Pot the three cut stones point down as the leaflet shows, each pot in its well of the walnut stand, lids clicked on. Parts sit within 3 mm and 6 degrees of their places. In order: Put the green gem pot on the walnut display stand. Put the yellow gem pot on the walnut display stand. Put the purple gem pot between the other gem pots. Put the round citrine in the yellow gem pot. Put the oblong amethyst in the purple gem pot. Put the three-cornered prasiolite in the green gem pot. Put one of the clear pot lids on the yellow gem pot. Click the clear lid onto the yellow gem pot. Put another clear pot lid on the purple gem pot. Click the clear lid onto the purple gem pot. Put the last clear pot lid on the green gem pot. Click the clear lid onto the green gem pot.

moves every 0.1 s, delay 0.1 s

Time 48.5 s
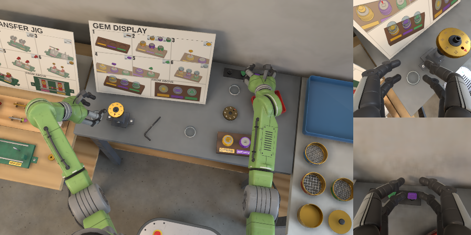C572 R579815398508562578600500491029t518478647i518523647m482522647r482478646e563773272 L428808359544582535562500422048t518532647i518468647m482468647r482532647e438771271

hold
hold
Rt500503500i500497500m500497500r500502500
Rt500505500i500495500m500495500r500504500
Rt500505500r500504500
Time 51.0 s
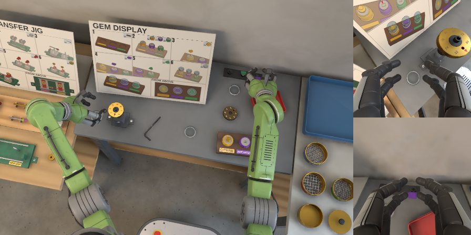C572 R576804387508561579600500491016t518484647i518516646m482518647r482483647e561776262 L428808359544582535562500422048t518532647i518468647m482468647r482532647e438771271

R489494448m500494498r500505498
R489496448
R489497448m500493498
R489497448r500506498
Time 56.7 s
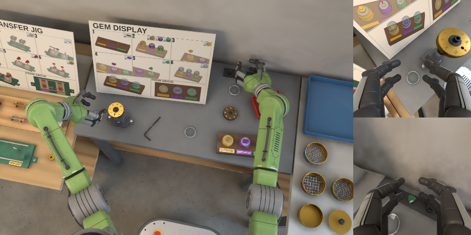C572 R566810400478553582596500526028t518478647i518522646m482522647r482478646e565772272 L428808359544582535562500422048t518532647i518468647m482468647r482532647e438771271

R500506499500492500500
R501509498
R501510498500498500500
R500508498
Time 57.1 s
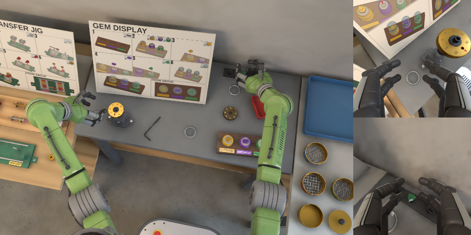C572 R566813400471553579594500535028t518478647i518522646m482522647r482478646e567771275 L428808359544582535562500422048t518532647i518468647m482468647r482532647e438771271

R500505499
R500505499
R500502499
hold
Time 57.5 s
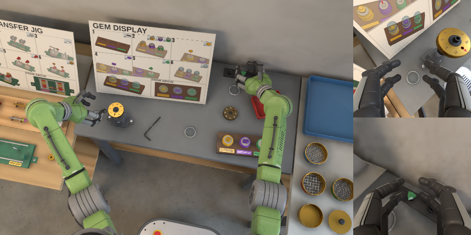C572 R566816400470553579593500536028t518478647i518522646m482522647r482478646e568772275 L428808359544582535562500422048t518532647i518468647m482468647r482532647e438771271

hold
Rt500503500i500498500m500497500r500502500
Rt500505500i500495500m500495500r500505500
Rt500505500m500495500
Rt500504500i500496500m500495500r500505500
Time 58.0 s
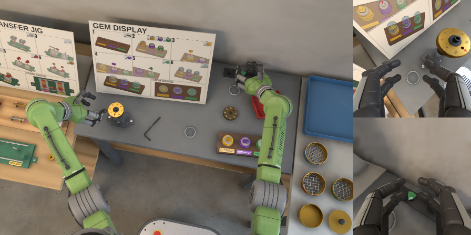C572 R566816400470553579593500536022t518481647i518519647m482519647r482480647e568772275 L428808359544582535562500422048t518532647i518468647m482468647r482532647e438771271

Rt500503499i500497499m500496499r500503499
Rt500503499i500496499m500496499r500504499
Rt500503499i500496499m500495499r500504499
R501497499r500504499
R501495499m500496499
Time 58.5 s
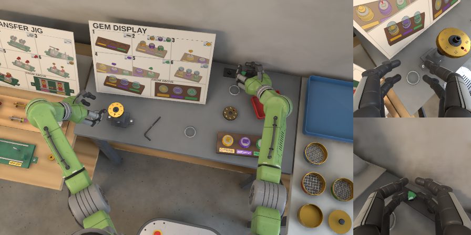C572 R566816400470553579593500536011t518486646i518514646m482517647r482483646e568772275 L428808359544582535562500422048t518532647i518468647m482468647r482532647e438771271

R500491499t500498501i500502501m500499500r500502500
R500489498
R500492498r500503500
Rm500498499
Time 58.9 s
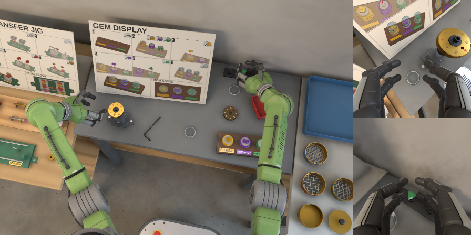C572 R566812400470553579593500535013t518485647i518514646m482517647r482482647e568771275 L428808359544582535562500422048t518532647i518468647m482468647r482532647e438771271

Rr500504499
Rm500497499r500504499
hold
R501497498501501500500m500496499r500504499
R501489494501503500500r500505499
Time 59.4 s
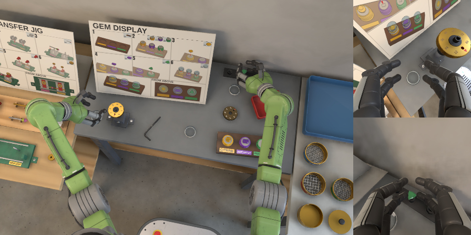C572 R566812400470553579594500535014t518485647i518515646m482517647r482483647e567772274 L428808359544582535562500422048t518532647i518468647m482468647r482532647e438771271

R502481488500506500500
R504478476500511500500e491516473 Le500499501
R506479465500515500500m500495498r500505498e488521462
R507484457500518501500e486521456
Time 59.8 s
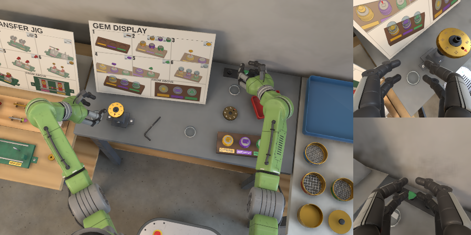C572 R567806395477553582596499527014t518485647i518515646m482517647r482484647e565775268 L428808359544582535562500422048t518532647i518468647m482468647r482532647e438771271

R508487453500518501500m500494498
R509493451500518500500
R510495450500519500500
R509496450500519500500
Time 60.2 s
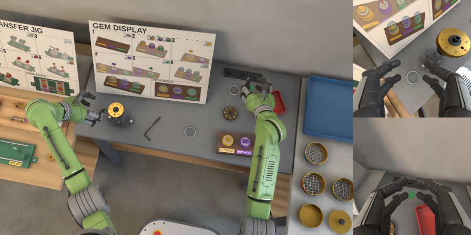C572 R570800376499553585600500502014t518485647i518515646m482517647r482484647e559783248 L428808359544582535562500422048t518532647i518468647m482468647r482532647e438770271

R509496450500519500500m500494498r500506498
R509496451500519500500
R510498450500519500500m500493498
R510502451500519500500r500506497
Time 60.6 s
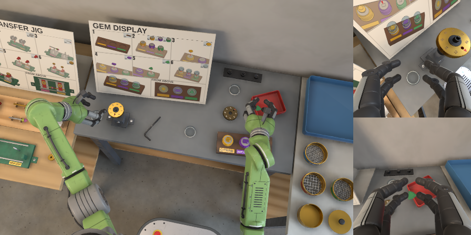C572 R575798353524553582596500472014t518485647i518515646m482517647r482484647e555786225 L428808359544582535562500422048t518532647i518468647m482468647r482532647e438770271

R509505453499518500500
R508511459499517500500r500507497
R507516465500516500500m500493498
R505519476500511499500
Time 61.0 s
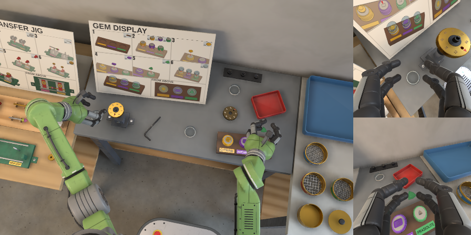C572 R578800336541553574587501451014t518485647i518515646m482516647r482483646e554786214 L428808359544582535562500422048t518532647i518468647m482468647r482532647e438770271

R503517487500507499500
R501512495m500492498
R500504498r500508498
hold
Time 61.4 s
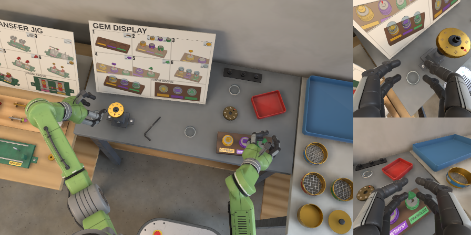C572 R580807329550552569581500441014t518485647i518515646m482516647r482483646e555787210 L428808359544582535562500422048t518532647i518468647m482468647r482532647e438770271

hold
hold
R501504498
R501508498m500492497r500509497
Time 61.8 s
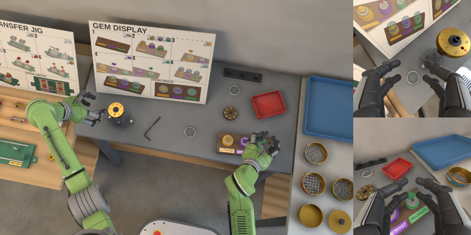C572 R580807329550552569581500441014t518485647i518515646m482516647r482483647e555787210 L428808359544582535562500422048t518532647i518468647m482468647r482532647e438770271

R501509498
R500507498500500501500
R500505499
R500503499t500497500i500503500m500494497r500507497
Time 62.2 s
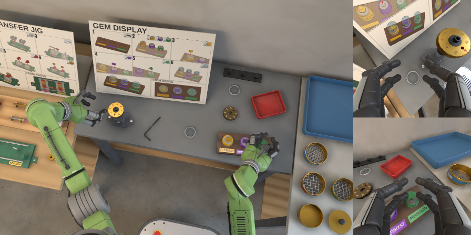C572 R580811329550553569581500441014t518485647i518515646m482516647r482483647e555788209 L428808359544582535562500422048t518532647i518468647m482468647r482532647e438770271

R501501499t500493500i500507500m500499498r500502498
Rt500494500m500500498r500501498
Rm500501498r500500498
R500500499m500501499r500499499
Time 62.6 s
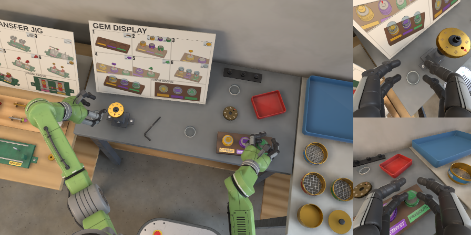C572 R580811329550553569581500441026t518479647i518521646m482518646r482483646e555788209 L428808359544582535562500422048t518532647i518468647m482468647r482532647e438770271

Rm500501499r500498499
Rm500502500r500498500
Rm500503501r500497501
Rm500503502r500497502
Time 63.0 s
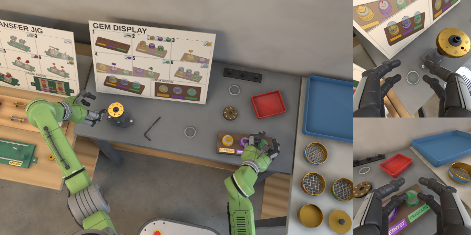C572 R580811329549553569581500441028t518478647i518522646m482519645r482481645e555788209 L428808359544582535562500422048t518532647i518468647m482468647r482532647e438770271

hold
hold
R503489499 L501508498
R507479500499501501500t500497500i500503500m500503500r500497500 L502517497
R518474502496501503500t500492500i500508500m500508500r500492500 L502519497
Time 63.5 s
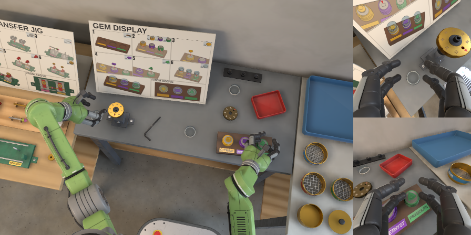C572 R580809329549553569581500441028t518478647i518522646m482522647r482478647e555787210 L428811359544582535562500422048t518532647i518468647m482468647r482532647e438772270

R529474504493501505500t500489500i500511500m500511500r500489500 L501515498
R539476506491502506500t500492500 L501512499
R545479507491503506500 L500510499t500497500i500503500m500503500r500497500
R548483507491503506500 L501508499t500495500i500505500m500505500r500495500
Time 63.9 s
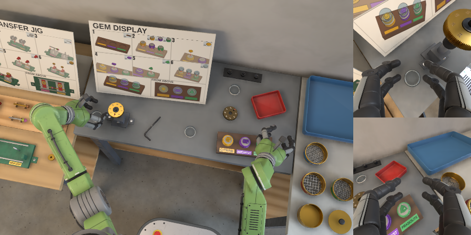C572 R591800330547562563580500440047t518468647i518531647m482531647r482469647e554784218 L428816358544582535562500422048t518532647i518468647m482468647r482532647e439774270

R549485506492503506500 L501505499t500495500i500505500m500505500r500495500
R549489506492503507500 L501502499t500495500i500505500m500505500r500495500
R549493506492503507500 L500500499t500498500i500502500m500502500r500498500
R543501506492503507500 Lt500497499i500504499m500504499r500496499
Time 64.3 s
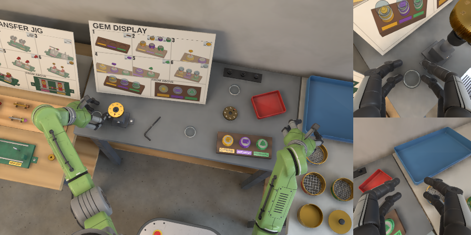C572 R611795333543573553577500437050t518467647i518533647m482533647r482467647e560779233 L428819358544582535562500422038t518527647i518473647m482472647r482528647e439775269

R534508504492502506500 Lt500497499i500504499m500505499r500495499
R521512502
R510513500498501501500 Lr500495499
R502509499
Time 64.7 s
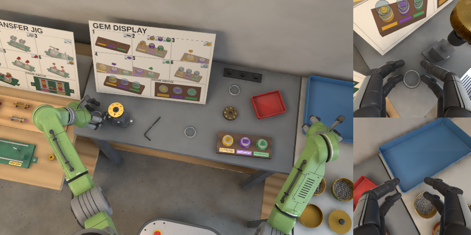C572 R626797335538582544576500435050t518467647i518533647m482533647r482467647e568774244 L428819358544582535562500422031t518523646i518477646m482473646r482527646e439775269

hold
hold
R500500499
hold
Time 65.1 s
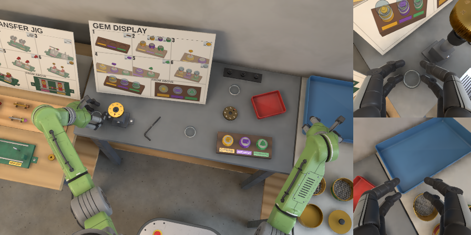C572 R626800335538582543575500434050t518467647i518533647m482533647r482467647e569774244 L428819358544582535562500422030t518523646i518477646m482473646r482527646e439775269

hold
hold
L498488494499501500500e499499500
L497475487499502500500
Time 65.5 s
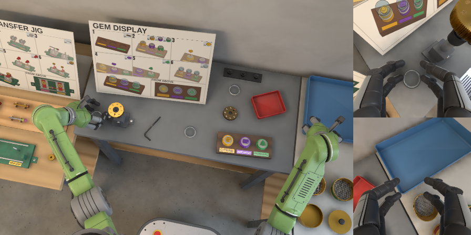C572 R626800335538582543575500434050t518467647i518533647m482533647r482467647e569774244 L428819358544583535562500422030t518523646i518477646m482473646r482527646e439775269

L495466477500502500500
L495463468500502500500
L500461464500503500500
L508460466
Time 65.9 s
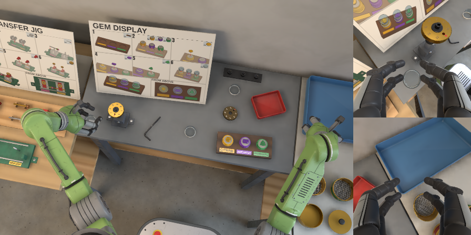C572 R626800335538582543575500434050t518467647i518533647m482533647r482467647e569775244 L426805348544583534561500420029t518523646i518477646m482473647r482527646e439772265

L520461475499503500500e510487486
L531463484499503499500e511492493
L540468494499504499500e511495497
Re500499500 L545473501e511499502
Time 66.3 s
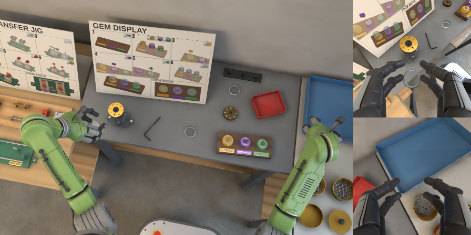C572 R626800335538582543575500434050t518467647i518533647m482533647r482467647e569774244 L436790339545583533558501419029t518523646i518477646m482473647r482527646e444767258

L549476506499503499500e511498504
Re500498500 L551479507500503499500e511501508
L552482508
L552485508500502499500
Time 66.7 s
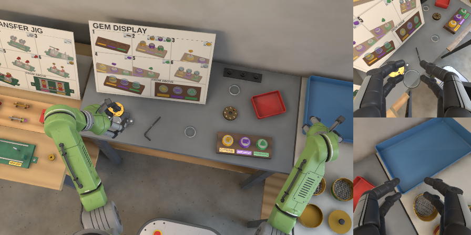C572 R626800335538582543575500434050t518467647i518533647m482533647r482467647e568774244 L456781341546583531555500416029t518523646i518477646m482473647r482527646e449767259

L552488508
L553492507
L554496505
L554501502
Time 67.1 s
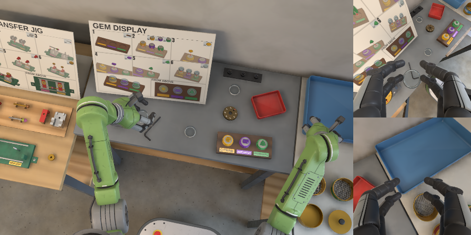C572 R626800335538582543575500434050t518467647i518533647m482533647r482467647e568774244 L478777345547583530554499416029t518523646i518477646m482473647r482527646e454767261

L553507498
L551512495
L550516493501499500500
L549519491501498500500
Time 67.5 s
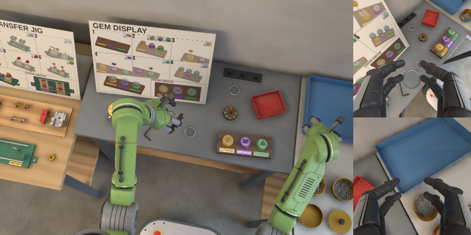C572 R626800335538582543575500434050t518467647i518533647m482533647r482467647e568774244 L501780344547583530554500416029t518523646i518477646m482473647r482527646e461769261

L548521489500498499500
L548522488500498499500
L548522487501497499500
L548521487501497499500
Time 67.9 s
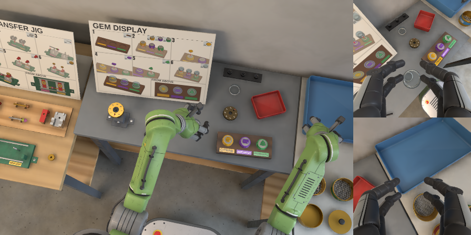C572 R626800335538582543575500434050t518467647i518533647m482533647r482467647e568774244 L522790340546583531557500418029t518523646i518477646m482473647r482527646e466774258

L547520488500497499500
L547521489500497500500
L543523491501497500500
L536524492501497499500
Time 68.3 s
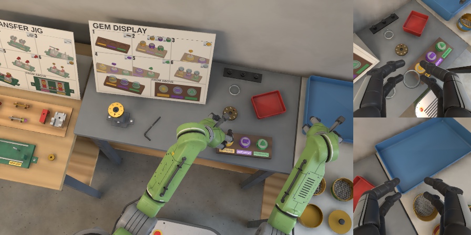C572 R626800335538582543575500434050t518467647i518533647m482533647r482467647e568774244 L542799335544583533560500420029t518523646i518477646m482473647r482527646e472777257

L522522494
L510518497
L502511499
hold
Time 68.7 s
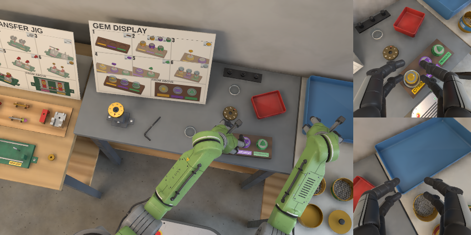C572 R626800335538582543575500434050t518467647i518533647m482533647r482467647e568774244 L550807333544583535562500422029t518523646i518477646m482473647r482527646e475780256

hold
hold
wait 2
L498500499
L497500500
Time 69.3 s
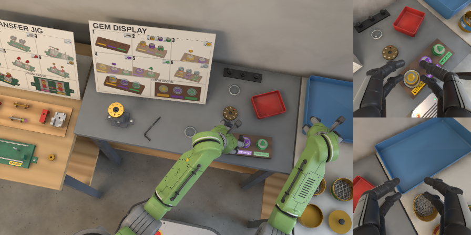C572 R626800335538582543575500434050t518467647i518533647m482533647r482467647e568774244 L550808333544583535562500422029t518523646i518477646m482473647r482527646e475780256

hold
hold
hold
L500504500
L501508501
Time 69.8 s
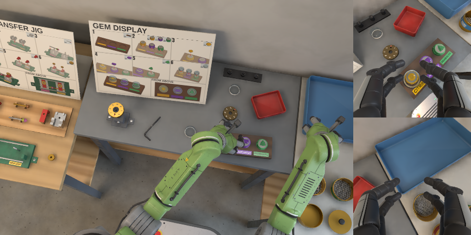C572 R626800335538582543575500434050t518467647i518533647m482533647r482467647e568774244 L550808333544583535562500422029t518523646i518477646m482473647r482527646e474780256

L500510501
L500508500
L499506499
L499503499
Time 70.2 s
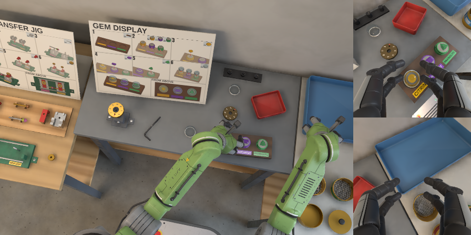C572 R626800335538582543575500434050t518467647i518533647m482533647r482467647e568774244 L550812334544583535562500422029t518523646i518477646m482473647r482526646e474781256

L499502499t500502500i500498500m500502499r500498499
Lt500506501i500494501m500498500r500502500
Lt500508501i500491501m500495500r500505500
Lt500507500m500495500r500505500
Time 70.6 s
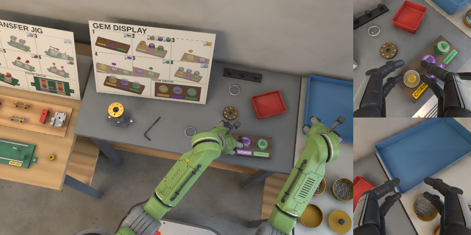C572 R626800335538582543575500434050t518467647i518533647m482533647r482467647e568774244 L550813334544583535562500422036t518527646i518474646m482472646r482528646e474782256

Lt500504500
hold
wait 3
L499494499
L499489499t500497500i500503500m500503500r500498500
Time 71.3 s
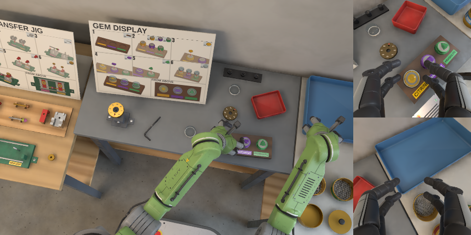C572 R626800335538582543575500434050t518467647i518533647m482533647r482467647e568774244 L550813334544583535562500422047t518532647i518469647m482468646r482532646e474782256

L498488499t500492500i500508500m500508500r500492500
L498490499t500488500i500512500m500512500r500489500
L498493499t500488500i500512500m500512500r500489500
L498496498t500489500i500511500m500512500r500489500
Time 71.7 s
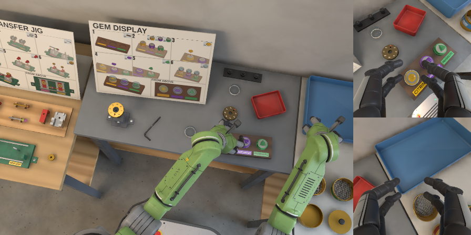C572 R626800335538582543575500434050t518467647i518533647m482533647r482467647e568774244 L550809334544583535562500422034t518525647i518475647m482474647r482526646e474780256

Lt500495500i500505500m500505500r500496500
L499500499t500497500i500504500m500505500r500496500
L499502499t500498499i500503499m500502499
L499504499t500497499i500504499m500504499r500496499
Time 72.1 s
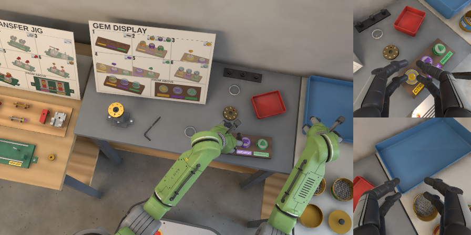C572 R626800335538582543575500434050t518467647i518533647m482533647r482467647e568774244 L550808333544583535562500422015t518515647i518484647m482484647r482518646e474780256

L499507499t500501500i500501500m500501500r500499500
L499510499t500498500i500503499m500503499r500497499
L498512499
L498515499
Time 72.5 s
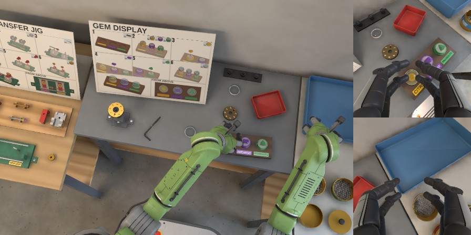C572 R626800335538582543575500434050t518467647i518533647m482533647r482467647e568774244 L550809333545582535562500422011t518514646i518487646m482486646r482515646e474781256

L498515499m500503500
Lt500502500i500497501m500500501r500498501
Lt500502501m500500502
Lr500497502
L497511499
